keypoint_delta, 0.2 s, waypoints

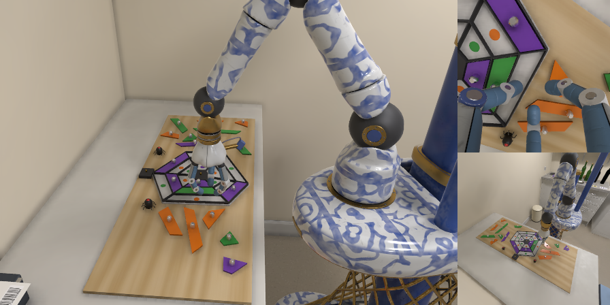R -42 603 821, -1 100 1, -10 1 -100, 33, tips 0 -24 147, 21 12 146, -21 12 147. Base. Camera 675, 1 51 86, 100 -2 0

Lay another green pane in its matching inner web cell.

R525504436501501503501500494t500500500i500501500m501500500 B500500500
